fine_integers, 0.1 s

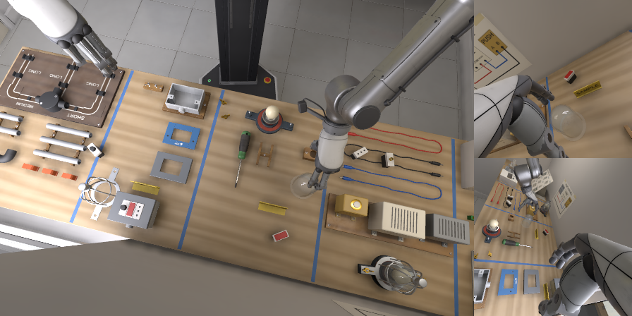R 513 -335 1240, 0 0 -100, 71 71 0, 68, tips 12 9 134, 26 92 135, 7 93 136, -11 44 71. L 695 182 995, -1 0 -100, -100 3 1, 99, tips 9 6 134, 25 -108 136, 7 -109 135, -11 -43 71. Base. Camera 865 -52 1675, -27 2 -96, 2 100 2
51268,-33485,124039,12022,28998,-1,6775,1175,879,13383,2608,9249,13549,703,9299,13569,-1075,4363,7135,69507,18221,99547,21841,-22453,-86,9854,928,622,13402,2519,-10848,13568,708,-10856,13523,-1067,-4323,7094,0,0,0

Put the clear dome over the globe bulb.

51279,-33480,124033,12022,29005,-18,6817,1196,806,13381,2607,9264,13549,701,9311,13570,-1077,4328,7057,72985,19953,99758,22304,-22145,-21,9822,909,612,13403,2513,-10841,13570,700,-10814,13518,-1067,-4316,7094,-2,3,2
